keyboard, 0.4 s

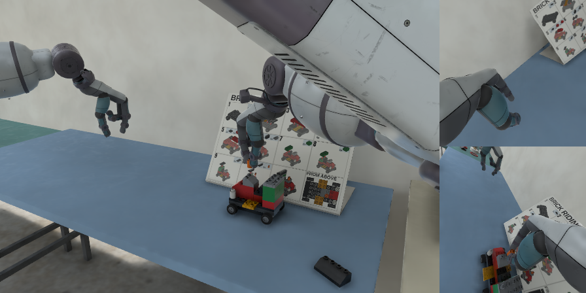R 77 302 808, -1 100 -1, -36 0 93, 0, tips 21 45 153, 24 75 154, 9 55 79. L -344 285 1050, -1 100 0, -64 -1 -77, 20, tips 21 -30 153, 23 -86 155, 9 -54 93. Base. Camera 447, 0 31 95, 100 1 0

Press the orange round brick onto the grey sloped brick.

R> a1 f8 w3
